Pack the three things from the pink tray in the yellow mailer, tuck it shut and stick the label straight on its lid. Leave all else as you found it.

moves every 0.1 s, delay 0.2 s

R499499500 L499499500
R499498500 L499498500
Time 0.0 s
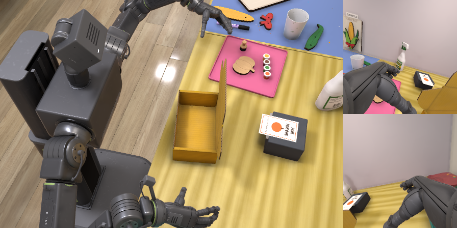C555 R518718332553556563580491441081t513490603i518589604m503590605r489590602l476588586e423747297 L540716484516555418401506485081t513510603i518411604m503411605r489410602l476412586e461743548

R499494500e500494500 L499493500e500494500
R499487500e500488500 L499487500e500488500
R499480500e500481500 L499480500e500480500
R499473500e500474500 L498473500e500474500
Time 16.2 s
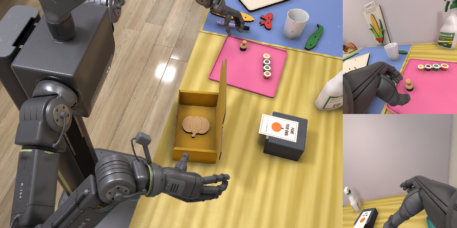C555 R518672332553556563580491441081t513490603i518589604m503590605r489590602l476588586e423700297 L568752525522588457409502459036t513485605i518436605m503437605r489436602l477434592e469680547

hold
L501499499500499500500
hold
hold
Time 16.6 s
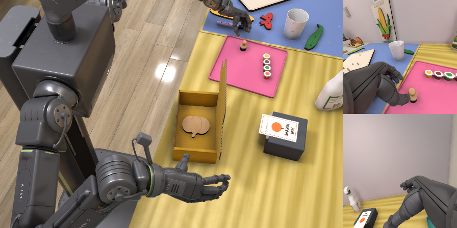C555 R518672332553556563580491441081t513490603i518589604m503590605r489590602l476588586e423700297 L574754527525587457414500450036t513485605i518436605m503437605r489436602l477434592e473691545

L499500499
L499500499t500498500i500502500m500502500r500502500l500502500
L501508493t500495500i500505500m500505500r500505500l500505500
L505519486m500505500r500505500l500505500
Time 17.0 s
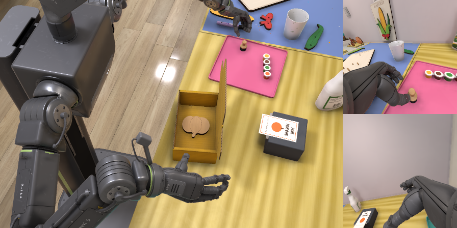C555 R518672332553556563580491441081t513490603i518589604m503590605r489590602l476588586e423700297 L575754527525587457414500450035t513485605i518437605m503437605r489436602l477434592e473691545

L507526484t500495500i500505500m500505500r500506500l500505500
L506527487t500496500i500505500m500505500r500506500l500505500
L503520492t500495500i500505500m500505500r500506500l500505500
Lt500495500i500505500m500505500r500506500l500505500
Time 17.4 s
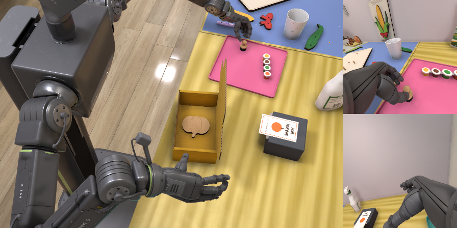C555 R518672332553556563580491441081t513490603i518589604m503590605r489590602l476588586e423700297 L576760523525587457413500450025t513480605i518442605m503443605r489443602l477440592e475696544

Lt500495500i500505500m500505500r500506500l500505500
Lt500495500i500505500m500505500r500506500l500505500
Lt499495500i500505500m500505500r500506500l500505500
Lt499500500i500501500m500506500r500506500l500505500
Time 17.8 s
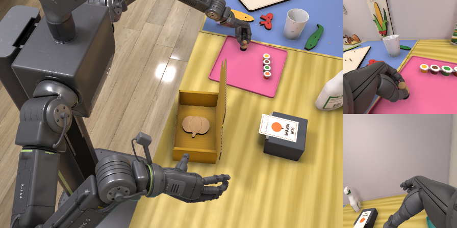C555 R518672332553556563580491441081t513490603i518589604m503590605r489590602l476588586e423700297 L577764522525587457414500450013t513474605i518448606m503449605r489450602l476447592e476700542

Lt500497499i500503499m500501499l500506500
Lt501491497i499505498
Lt501486496i499506498m500501499
Lt501489497m500502499
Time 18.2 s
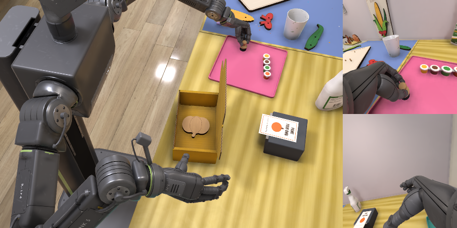C555 R518672332553556563580491441081t513490603i518589604m503590605r489590602l476588586e423700297 L577764522525587457414500450011t513475605i518450606m503452606r489457603l476453592e476700542

Lm500503499
hold
L499494500t501490497i500507498
L499481500500502500500
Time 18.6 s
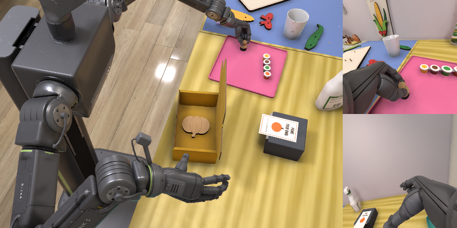C555 R518672332553556563580491441081t513490603i518589604m503590605r489590602l476588586e423700297 L577764522525587457414500450010t513473605i517449606m503451605r489457603l476455592e476700542

L497468500500506500500t501489497
L492461500500513500500
L484460498500519500500
L474465497500524500500t501489496i499508497m500504498
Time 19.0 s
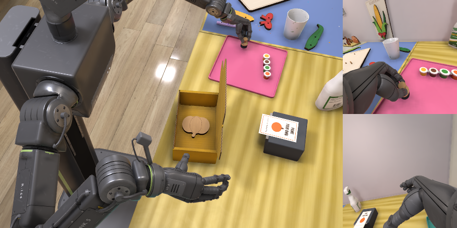C555 R518672332553556563580491441081t513490603i518589604m503590605r489590602l476588586e423700297 L576756522522587456411500454010t513472605i518449606m503451605r489457602l476455592e475695544

L465471496500526500500t501488496i499509497
L457477495499527499500
L451480494499526499500
L447482493499526499500
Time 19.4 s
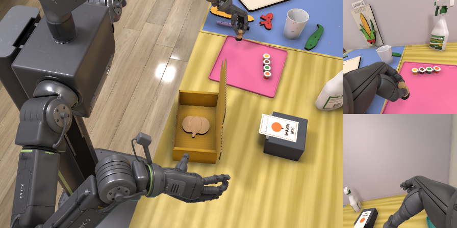C555 R518672332553556563580491441081t513490603i518589604m503590605r489590602l476588586e423700297 L566747520510587452402500480009t513472604i517450606m503451605r489457602l476455592e470682547

L445483491500526500500
L446485486499526500500
L449488476499526500500e476487503
L457492462499526500500e482497503
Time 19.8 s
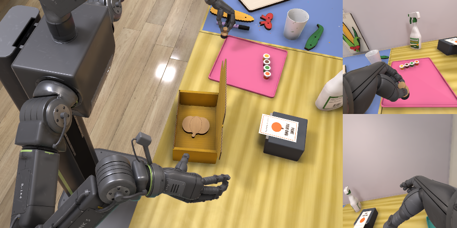C555 R518672332553556563580491441081t513490603i518589604m503590605r489590602l476588586e423700297 L550742518497587451400500508009t513472604i517450606m503451605r489457602l476455592e463669548

L464495449500525501500
L471498439500523501500
L474499433500522501500
L476499431499519500500
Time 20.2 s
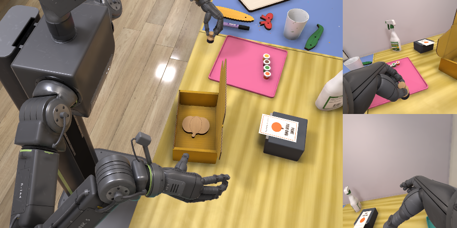C555 R518672332553556563580491441081t513490603i518589604m503590605r489590602l476588586e423700297 L538740507485587453405500531009t513472604i517450606m503451605r489457602l476455592e459668549

L476499431499517500500
L476499431499514500500
L477499430500512500500
L481499430500510500500
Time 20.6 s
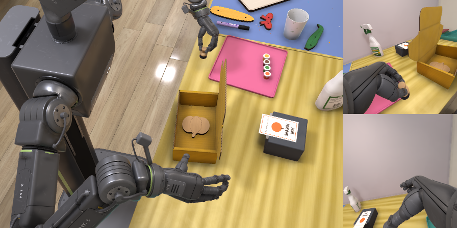C555 R518672332553556563580491441081t513490603i518589604m503590605r489590602l476588586e423700297 L530740485475587457413500550009t513472604i517450606m503451605r489457602l476455592e462670549

L485499429499508500500
L491499429
L494499429
L496499428
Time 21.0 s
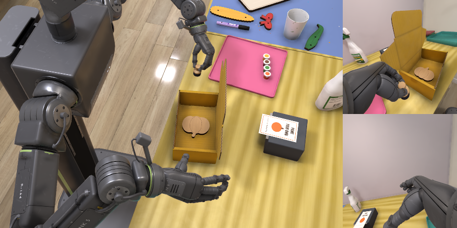C555 R518672332553556563580491441081t513490603i518589604m503590605r489590602l476588586e423700297 L524740463470587460420499559009t513472604i517450606m503451605r489457602l476455592e469679548

L497498428500498499500
L496498428500497499500
L497498428500495499500
L496498428500494499500
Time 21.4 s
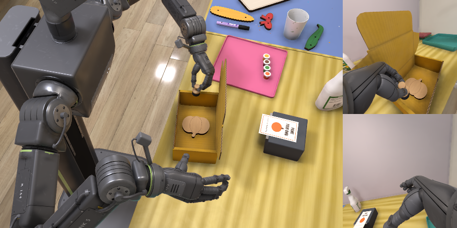C555 R518672332553556563580491441081t513490603i518589604m503590605r489590602l476588586e423700297 L523740440469587460420499560009t513472604i517450606m503451605r489457602l476455592e481700540

L496499428499493499500
L495500429499493499500
L495506436499494499500
L496521450
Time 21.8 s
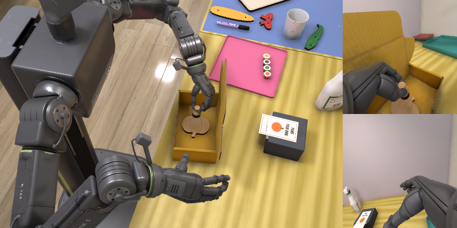C555 R518672332553556563580491441081t513490603i518589604m503590605r489590602l476588586e423700297 L522740417472587459417499555009t513472604i517450606m503451605r489457602l476455592e493718522

L497538467500499500500t500488496m501503499
L498555484
L498560495500501500500
L499552501
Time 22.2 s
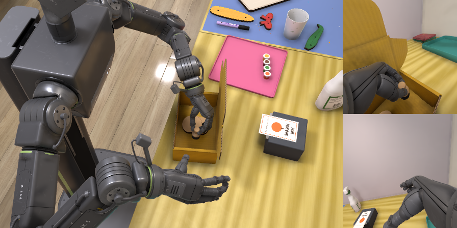C555 R518672332553556563580491441081t513490603i518589604m503590605r489590602l476588586e423700297 L521747401474587457415500552009t512472604i517450606m503451605r489457602l476455592e498728505

L499538502
L499521502
hold
hold
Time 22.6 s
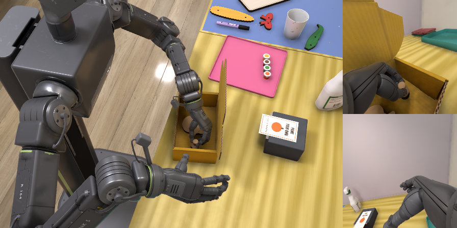C555 R518672332553556563580491441081t513490603i518589604m503590605r489590602l476588586e423700297 L521763400474587457415500553009t512472604i517450606m503451605r489457602l476455592e492734504

hold
hold
hold
hold
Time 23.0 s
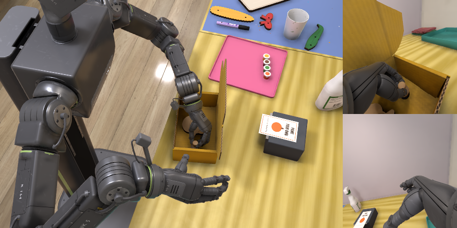C555 R518672332553556563580491441081t513490603i518589604m503590605r489590602l476588586e423700297 L521764400474587458415500553009t512472604i517450606m504451605r489457602l476455592e492735504

hold
L500500502
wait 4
L499501501t501493498i500505498m500503499
Lt500499500i500501500m500501500
Lt500501500i500499500m500499500r500499500l500499500
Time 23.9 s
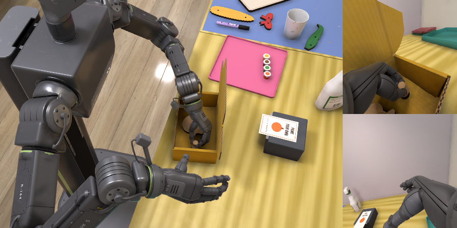C555 R518672332553556563580491441081t513490603i518589604m503590605r489590602l476588586e423700297 L521764401474587458415500553009t512472604i517450606m504451605r489457602l476455592e492734504

Lt500501500i500498500m500498500r500498500l500498500
Lt500501500i500498500m500497500r500497500l500497500
L499497502t500502500i500497500m500496500r500497500l500497500
L499481506t500507500i500493500m500491500r500490500l500491500
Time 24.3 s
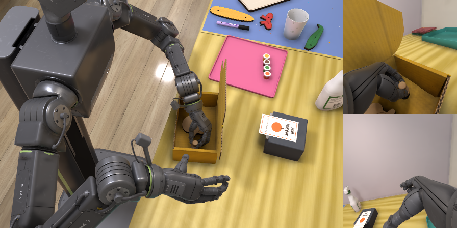C555 R518672332553556563580491441081t513490603i518589604m503590605r489590602l476588586e423700297 L521764401474587458415500553013t512474605i518448606m504450605r489456602l476454592e492734504

L500464513501500500500t500501500i500499500m500496500r500492500l499492500
L501459531505500501500t500505500i500495500m500494500r500491500l500491500
L502463549509501502500t500509500i500492500m500491500r500489500l500488500
L502471562512502503500t500511500i500489500m500490500r500486500l500487500
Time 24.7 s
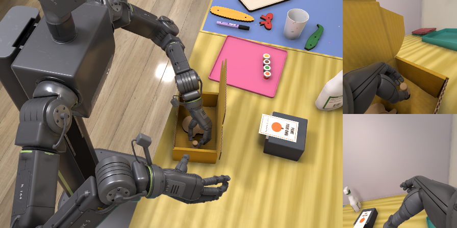C555 R518672332553556563580491441081t513490603i518589604m503590605r489590602l476588586e423700297 L521758403474587458415500552022t512478605i518444606m503443605r489447602l476445592e494731507

L502475569514503503500l501490500
L502478571514503504500
L502481572514502504500
L502487573513501504500
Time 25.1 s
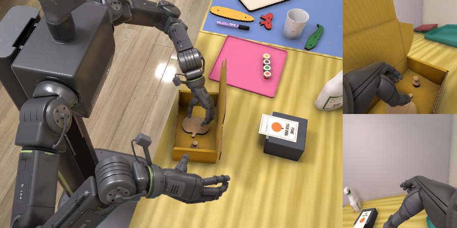C555 R518672332553556563580491441081t513490603i518589604m503590605r489590602l476588586e423700297 L522749422471591470416491553043t512488605i518433606m503433605r489433602l476431592e494719521

L502492574512500503500
L503497575511499503500
L506499574510498502500
L513501573508497502500
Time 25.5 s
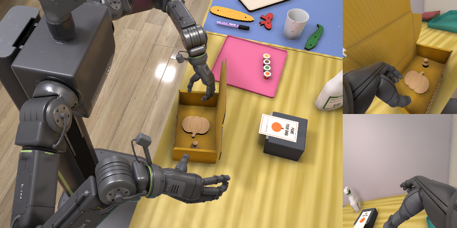C555 R518672332553556563580491441081t513490603i518589604m503590605r489590602l476588586e423700297 L523745445467593482417481552044t512489605i518432606m503433605r489432602l477430592e486704536

L519501571507496501500
L527501569506496500500
L532501567505495499500
L537502561503494498500
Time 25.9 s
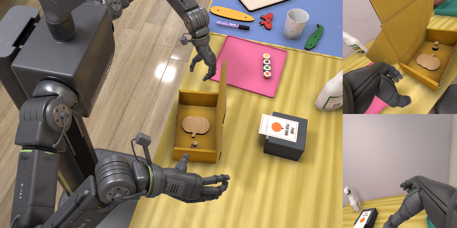C555 R518672332553556563580491441081t513490603i518589604m503590605r489590602l476588586e423700297 L526745465466593489416475548044t512489605i518432606m503433605r489432602l477430592e478693543

L542504553502493497500
L551507537501492496500
L560509522500492495500
L567512510499491494500
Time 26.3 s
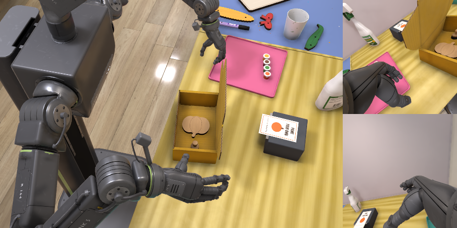C555 R518672332553556563580491441081t513490603i518589604m503590605r489590602l476588586e423700297 L540746487468594490412475541044t512489605i518432606m503433605r489432602l477430592e475688545

L570513503497490494500
L571514500496489493500e540535467
L571513499496489491500
L571513498496488490500
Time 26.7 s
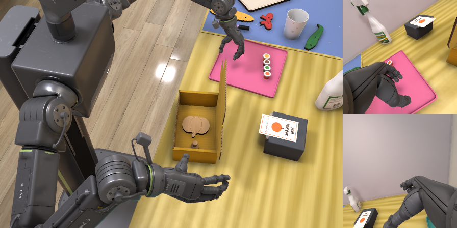C555 R518672332553556563580491441081t513490603i518589604m503590605r489590602l476588586e423700297 L558749491474595486408479534044t512489605i518432606m503433605r489432602l477430592e482698540

L571514499496488489500
L566519502495488489500
L558523506495488489500
L539519506497491491500
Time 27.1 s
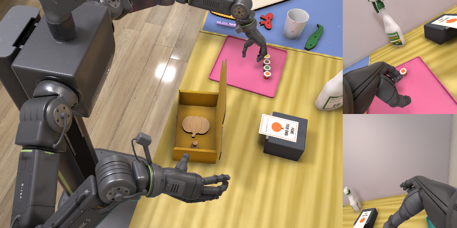C555 R518672332553556563580491441081t513490603i518589604m503590605r489590602l476588586e423700297 L581754491484596478403489523044t512489605i518432606m503433605r489432602l477430592e495706528

hold
L507505501500497497500
hold
hold
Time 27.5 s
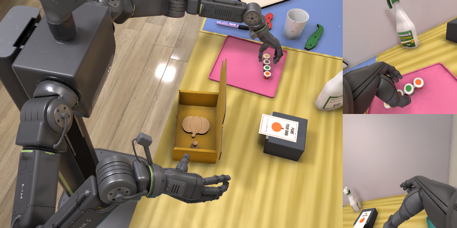C555 R519672332553556563580491441081t513490603i518589604m503590605r489590602l476588586e423700297 L597760492496596473401499513044t512489605i518432606m503433605r489432602l477430592e502711518

hold
L498510495t500494500i500506500m500505500r500505500l500504500
L497519492500499500500
L496524492t500494500i500506500m500505500r500505500l500504500
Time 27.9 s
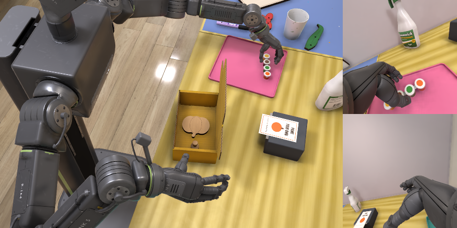C555 R518672332553556563580491441081t513490603i518589604m503590605r489590602l476588586e423700297 L597760492497596473401500512044t512489605i518432606m503433605r489432602l477430592e502711517

L497521494t500495500i500507500m500505500r500506500l500504500
L498514497t500495500i500507500m500505500r500506500l500504500
Lt500495500i500508500m500505500r500506500l500504500
Lt500494499i500508499m500505500r500506500l500504500
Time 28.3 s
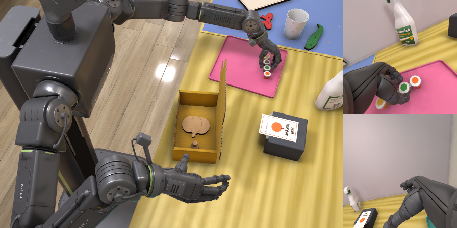C555 R518672332553556563580491441081t513490603i518589604m503590605r489590602l476588586e423700297 L597767490497596473401500511030t512483605i518440606m503439605r489439602l477435592e502714515

Lt500499499i500503499m500505500r500506500l500504500
Lm500505500r500506500l500505500
Lm500505500r500506500l500505500
Lt500499500m500505500r500502499l500505500
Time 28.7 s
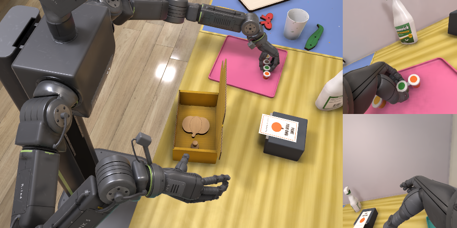C555 R518672332553556563580491441081t513490603i518589604m503590605r489590602l476588586e423700297 L597769490497596473401500511022t512481605i518446606m504446605r489447603l477441592e502715515

Lt500495499i500502499m500500499r500502499l500507500
Lt500489498i500505499m500500499
Lt500487498i500505499m500501499
Li500506499m500502499
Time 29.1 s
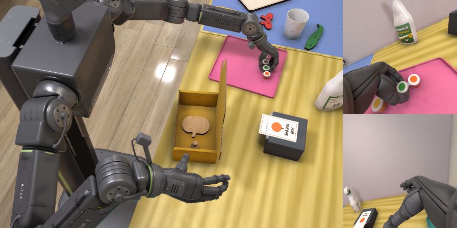C555 R518672332553556563580491441081t513490603i518589604m503590605r489590602l476588586e423700297 L597769490497596473401500511022t513482605i518447605m503449606r489450602l477447592e502715515

Li499507498m500504499r501501500
Ll501502499
Lt499489497m500503499
Li500507498r500501500
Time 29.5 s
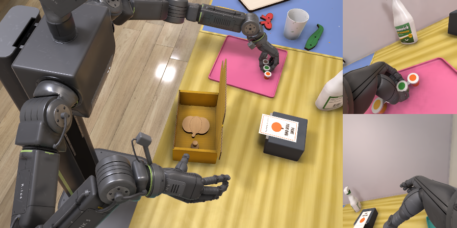C555 R518672332553556563580491441081t513490603i518589604m503590605r489590602l476588586e423700297 L597769490497596473401500511019t513479605i518447606m503448605r489451602l476450592e502715515

L499499499l501500500
hold
hold
hold
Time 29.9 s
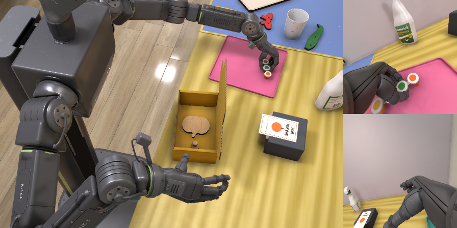C555 R518672332553556563580491441081t513490603i518589604m503590605r489590602l476588586e423700297 L597769490497596473401500511019t513479604i518447605m503449605r490452602l477450592e502715515

hold
L498491501
L498481501
L499468501t498488497r500502499
L499460500
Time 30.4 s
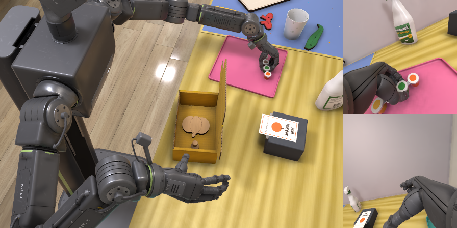C555 R518672332553556563580491441081t513490603i518589604m503590605r489590602l476588586e423700297 L597768489497596473401500511019t513479604i518447605m503449605r490451602l477450592e502715515

L499467500
L498479500t499487497i500508498m501503499r500501500
Ll500501500
hold
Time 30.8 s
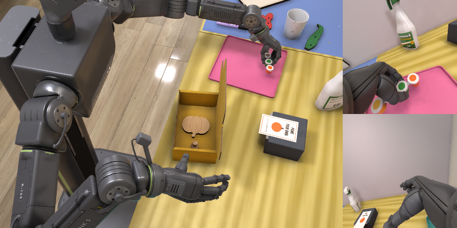C555 R518672332553556563580491441081t513490603i518589604m503590605r489590602l476588586e423700297 L597757490497596473401500511019t513479604i518447605m503448605r490452602l477450592e502711519

L499499500r500502499
Lt499486497
Lt499485496 B496500503
B484500511
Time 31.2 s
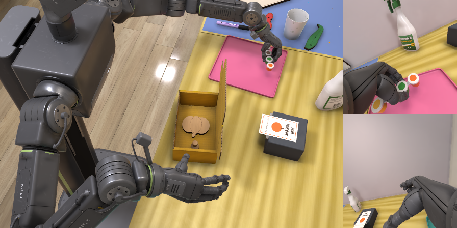C555 R518672332553556563580491441081t513490603i518589604m503590605r489590602l476588586e423700297 L597756490497596473401500511019t513480604i518447606m504448605r490452602l476450592e502710519

Lm500504499 B468500521
Li499508497 B455499529
B449499533
B452499531
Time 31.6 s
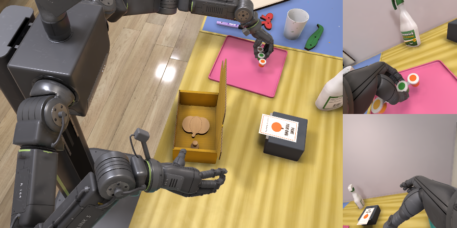C555 R515672338550557566583492444081t513490603i518589604m503590605r489590602l476588586e421700298 L587757498497596473400499507019t513479604i518447606m504448605r490452602l477450592e492710523

B463499524
B480499513
hold
hold
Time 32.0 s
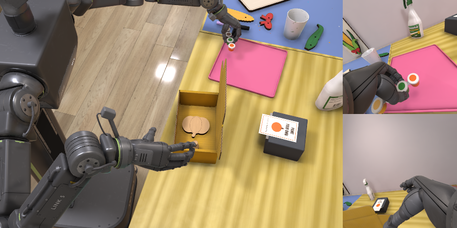C555 R500671350545556569587490451081t513490603i518589604m503590605r489590602l476588586e413700303 L559755516501596472400500499019t513479604i518447605m503449605r490452602l476450592e465710532

hold
hold
hold
hold
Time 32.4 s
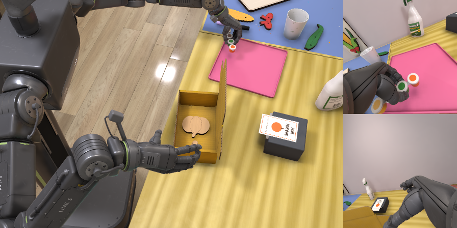C555 R504672350544556569587492451081t513490603i518589604m503590605r489590602l476588586e412700303 L562757515500596473400499499019t513479604i518447605m503449605r490452602l476450592e463710533

hold
hold
hold
hold
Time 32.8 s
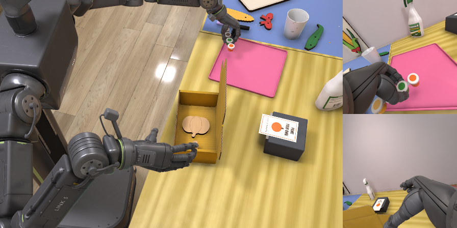C555 R503672350545556569587491451081t513490603i518589604m503590605r489590602l476588586e412700303 L561756516500596473400500499019t513479604i518447605m503449605r490452602l476450592e463710533

hold
L480489495500501500500
L462481489500502500500
L447474483500503500500t498485496l501502499
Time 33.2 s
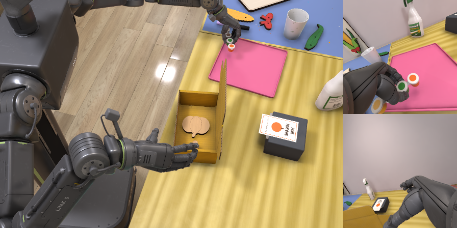C555 R502672350545556569587491451081t513490603i518589604m503590605r489590602l476588586e412700303 L560756515500596473400500499019t513479604i518447605m503449605r490452602l476450592e462710534

L442473477500504500500
L447478466499505500500
L456484454499505501500r500501500l501500500
L465490443499505501500
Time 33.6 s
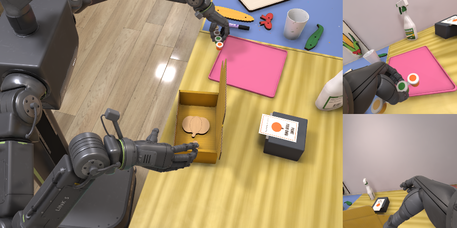C555 R502672350545556570587491451081t513490603i518589604m503590605r489590602l476588586e412700303 L546749511500596473400501501019t512479604i518447605m503449605r490452602l477450591e452707543

L470493437500505501500
L473494434500504500500
L473495434499504500500
L474495433499504500500
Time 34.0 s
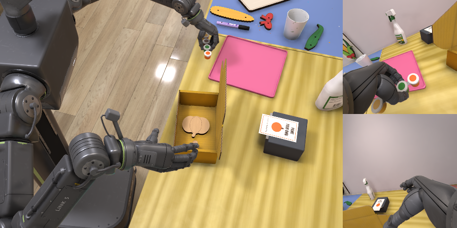C555 R503672350545556569587491451081t513490603i518589604m503590605r489590602l476588586e412700303 L533745491498596473400500507019t512479604i518447605m503449605r489452602l477449592e447706546

L477496433499504500500e520518479
L482496432500504500500
L487497431500504500500
L492498430499505500500
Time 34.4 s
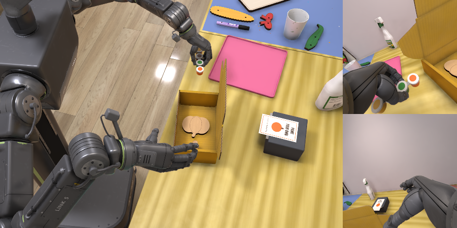C555 R502672350545556569587491451081t513490603i518589604m503590605r489590602l476588586e412700303 L526744469497596473401500511019t512479604i518447605m503449605r489452602l477449592e453712539

R501500502501500499500 L495498430499505500500e535516456
R512504509506502497500 L497498430499505500500m500504498r500502499l499500500e539503457
R525508518512504494500 L498499430500504500500e541494456
R536512526517505492500 L499499430500504500500e541489455
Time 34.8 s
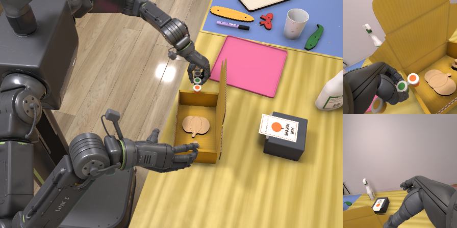C555 R504672350546555570587491451081t513490603i518589604m503590605r489590602l476588586e413700303 L524744447495596473401500516019t512479604i518447605m503449605r489452602l477449592e464718526

R541513530519505490500 L500502433500504499500l501502500e535493452
R543513532520505490500 L500513444e523502458
R543512533520506490500 L499527459499502499500e510511466
R542512534520506490500 L498544476
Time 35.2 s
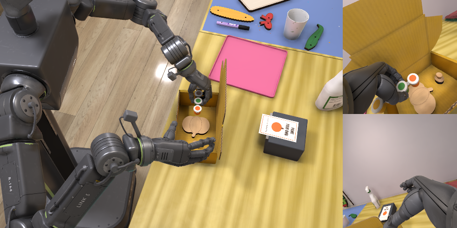C555 R516676358554537576583493445081t513490603i518589604m503590605r489590602l476588586e423710308 L524745425494596474402500520019t512479604i518447605m503449605r489452602l476450592e475716512

R542513535520506490500 L498555490499501500500
R543513535520506489500 L498551498
R541513533519506490500 L499540501e488520494
R530510525514505493500 L499523501
